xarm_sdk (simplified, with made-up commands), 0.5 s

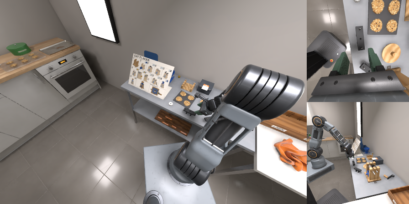R 373 -207 147, 39 21 -90, 79 -57 21, 52. Base. Head -7 52. Camera 15 157 738, 61 -7 -79, -12 -99 0
arm.set_servo_cartesian([372.9, -206.9, 146.6, 166.7, -22.7, 59.4])
arm.set_gripper_position(473)
base.move(0.0, 0.0, 0.0)
head.move(-6.9, 51.9)

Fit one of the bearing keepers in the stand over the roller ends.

arm.set_servo_cartesian([418.6, -205.1, 115.2, 179.9, -19.9, 48.5])
base.move(-0.2, 0.0, 0.0)
